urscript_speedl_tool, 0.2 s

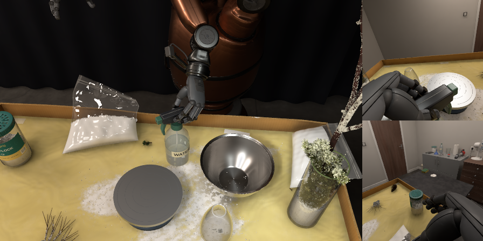R -298 471 857, 31 66 -68, -94 11 -31, 81, tips 13 -10 103, 18 89 104, 3 90 105, -11 90 102. L -14 645 610, -57 77 -29, -41 4 91, 18, tips 13 -18 105, 18 -48 106, 2 -48 105, -10 -47 102. Camera 834, 0 73 68, 100 0 0

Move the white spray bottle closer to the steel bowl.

speedl(in_tool([0.000, 0.000, 0.000, 0.00, 0.00, 0.00]), a=5) # right
rq_move(0) # right
set_thumb([0.000, 0.000, 0.000]) # right
set_index([0.000, 0.000, 0.000]) # right
set_middle([0.000, 0.000, 0.000]) # right
set_ring([0.000, 0.000, 0.000]) # right
speedl(in_tool([0.000, 0.000, 0.000, 0.00, 0.00, 0.00]), a=5) # left
rq_move(246) # left
set_thumb([-0.008, 0.039, 0.030]) # left
set_index([0.005, -0.021, 0.015]) # left
set_middle([0.000, -0.009, 0.004]) # left
set_ring([0.004, -0.013, 0.008]) # left
